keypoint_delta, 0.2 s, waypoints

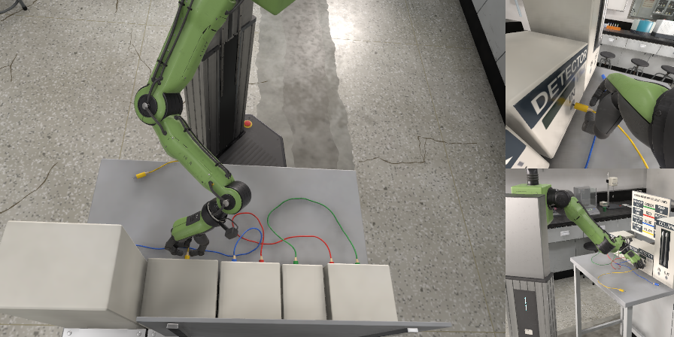R -89 968 246, -5 90 -44, -100 -5 2, 6, tips 17 32 107, 18 62 108, 6 43 69, -10 40 62. Base. Camera 1008, 8 88 46, 100 -9 0

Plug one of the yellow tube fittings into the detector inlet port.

R498503507502495493511497492t500500499i500500500m500501501r500500503 B500500500
